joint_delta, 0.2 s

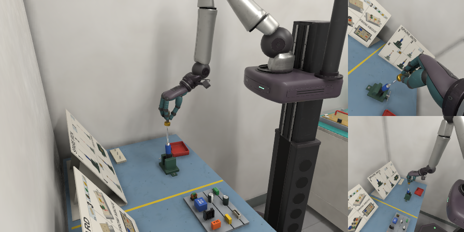R joints 26 47 5 128 -36 -45 0, 484 -53 251, 25 4 -97, 94 24 25, 3, tips 15 37 124, 21 55 126, 4 54 125, -13 48 122, -28 50 110. Torso joints 915. Base. Camera 660 913 660, -19 -90 -38, -98 21 -3

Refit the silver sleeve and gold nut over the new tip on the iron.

R505527499492498477494497t501509497i499494498m500497498r500500500l500500500 B500500500
